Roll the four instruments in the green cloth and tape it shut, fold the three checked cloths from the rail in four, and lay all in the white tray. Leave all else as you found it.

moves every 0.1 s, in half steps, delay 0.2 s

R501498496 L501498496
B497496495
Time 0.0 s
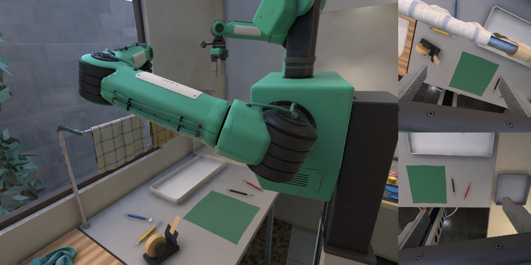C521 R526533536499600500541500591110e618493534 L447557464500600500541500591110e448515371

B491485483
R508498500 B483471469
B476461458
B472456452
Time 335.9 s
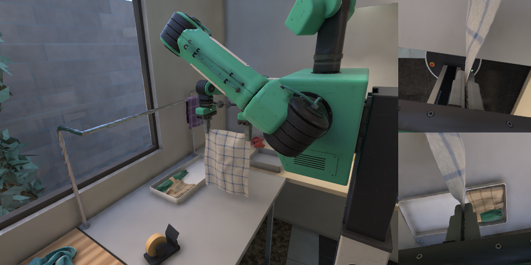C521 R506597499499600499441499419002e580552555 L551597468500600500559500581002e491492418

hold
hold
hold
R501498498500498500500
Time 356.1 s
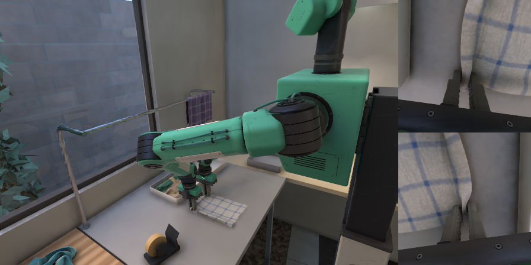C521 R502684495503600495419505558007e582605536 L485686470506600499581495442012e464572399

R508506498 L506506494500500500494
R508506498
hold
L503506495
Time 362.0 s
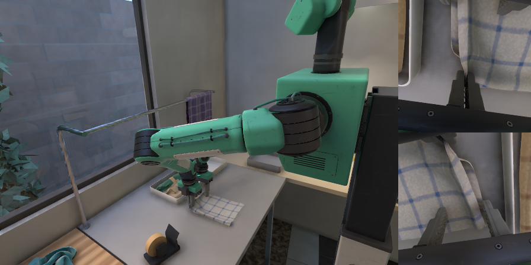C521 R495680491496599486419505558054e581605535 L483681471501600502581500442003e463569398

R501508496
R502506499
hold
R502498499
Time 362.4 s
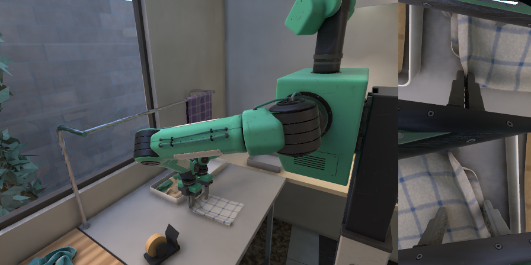C521 R494682488494598484419505558054e581606533 L483681471501600502581500442003e463569398

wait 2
R503500497
R505500496499500502500
R505502496
hold
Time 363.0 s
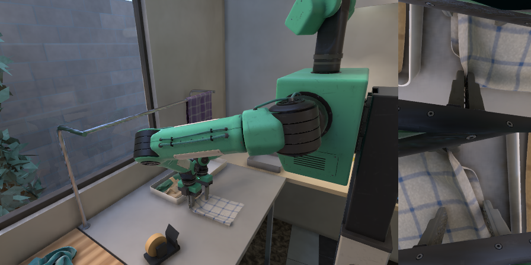C521 R494682488494598484419505558054e581607533 L483681471501600502581500442003e463569398

R500500500
R500502500
hold
R501502498
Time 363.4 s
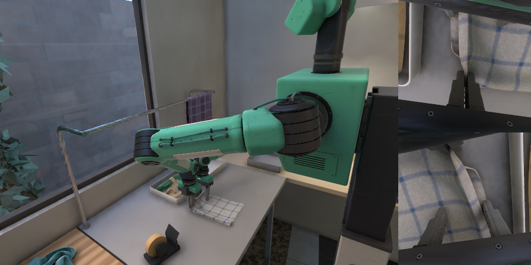C521 R494683488493598483419504558054e582607533 L483681471501600502581500442003e463569398

hold
hold
R504500501501500498500
R506502505
R506502506503500497500
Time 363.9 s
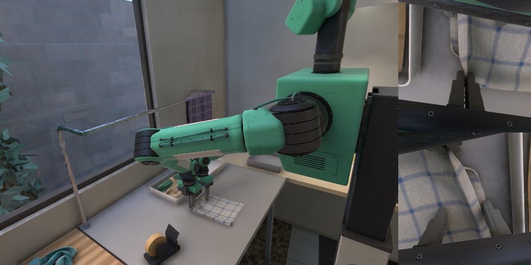C521 R494683488493598483419504558054e582607533 L483681471501600502581500442003e463569398

R509502508
R509502508503500497500
R507502508503500497500
R507502508503500497500
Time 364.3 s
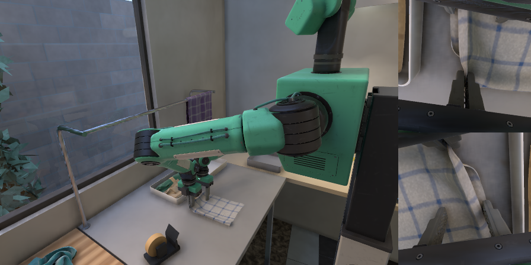C521 R495683489494599485419504558054e581607533 L483681471501600502581500442003e463569398

R509502508503500497500
R509502508503500497500
R509502508503500497500
R507502508503500497500
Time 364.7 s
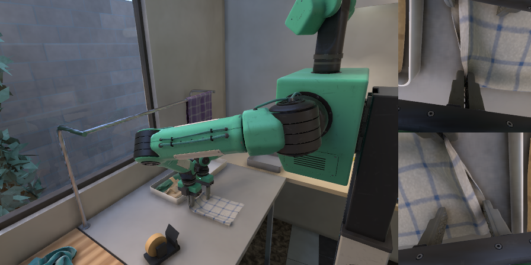C521 R496684491496599488419504558054e581606534 L483681471501600502581500442003e463569398

R507502508503500497500
R509502508503500497500
R509502510503502497500
R509504510503502497500
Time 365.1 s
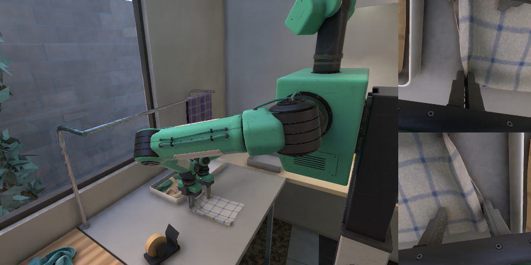C521 R496684492497599490418504557054e581606534 L483681471501600502581500442003e463569398

R507502508503500497500
R506502506
hold
hold
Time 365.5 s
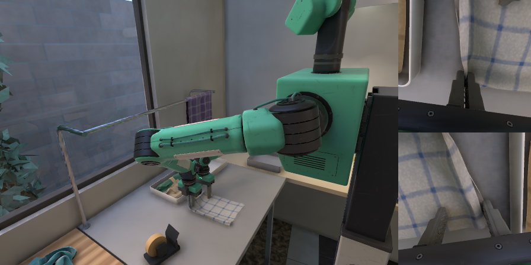C521 R497684494499600492418503558054e581605534 L483681471501600502581500442003e463569398

R503504503501502498493
R501504504
R499504502500500500496
R497506505
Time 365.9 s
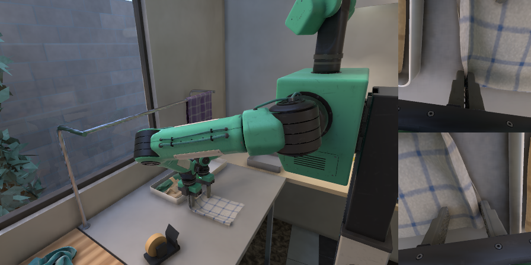C521 R497684494499600492418504558047e581605534 L483681471501600502581500442003e463569398

R499506504502500501500
R501506502
R502506501502502501500
R502504501
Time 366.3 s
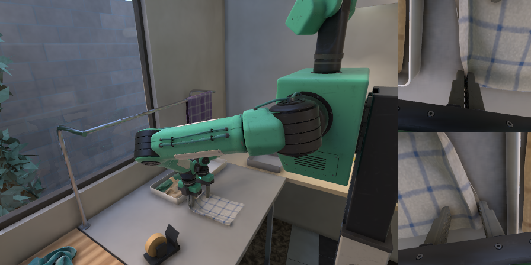C521 R497684495498600493418502557043e581605534 L483681471501600502581500442003e463569398

hold
R502506501
hold
hold
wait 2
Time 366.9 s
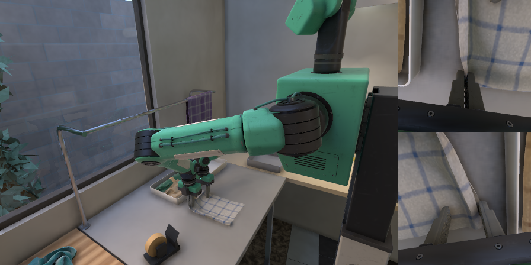C521 R496684495497600494418501558043e581605534 L483681471501600502581500442003e463569398

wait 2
R504506501500500500496
hold
R506506498500500500492
R508506498
R510506497500500500497
R510506497
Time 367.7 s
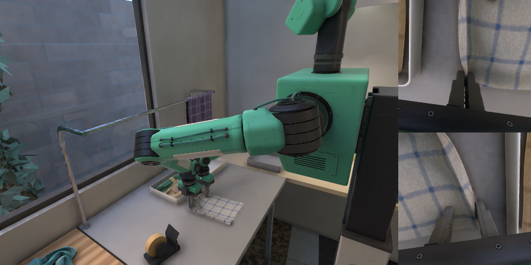C521 R497684495497600494418501558034e581605534 L483681471501600502581500442003e463569398

R508506498499500498496
R509508495
R507508496500500500496
R509506495
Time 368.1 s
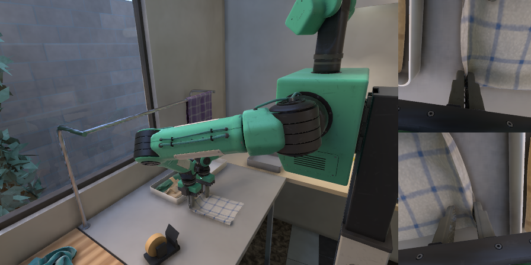C521 R498684494497600494418501558027e582606535 L483681471501600502581500442003e463569398

R510506497499502498496
R509508495
R507508496499500498496
R509506495
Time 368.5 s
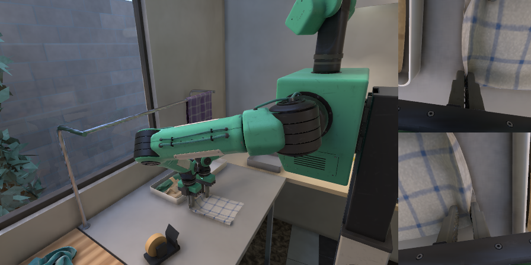C521 R498684493497600494418502558019e582606535 L483681471501600502581500442003e463569398

R509506495498500499496
R509506495
R509508495500500500497
R509508495
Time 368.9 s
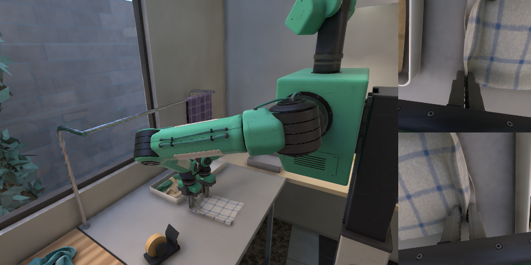C521 R499684493499600494418503558011e582606535 L483681471501600502581500442003e463569398

R509508495499500498495
R509506495
hold
R508508498
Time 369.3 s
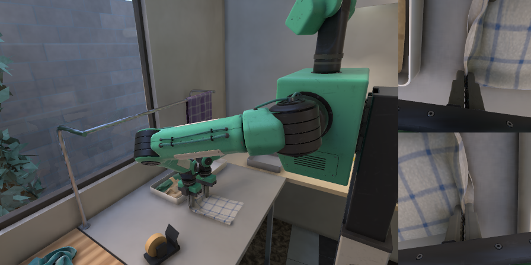C521 R500684492498600493418502558004e582606535 L483681471501600502581500442003e463569398

hold
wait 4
R506504498 L502494499
R506498500501500502500 L502490499
R504486501501502504500 L500482500e498488501
